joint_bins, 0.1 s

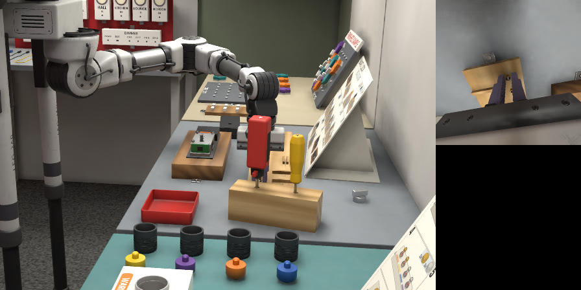R joints -50 94 93 111 -92 -86 29, 704 -42 896, 1 1 -100, -100 0 -1, 14. Torso joints 642. Base. Camera 719 -1506 1405, -8 96 -28, 100 9 2

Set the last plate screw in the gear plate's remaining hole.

128 128 128 128 128 128 128 29 128 128 128 128
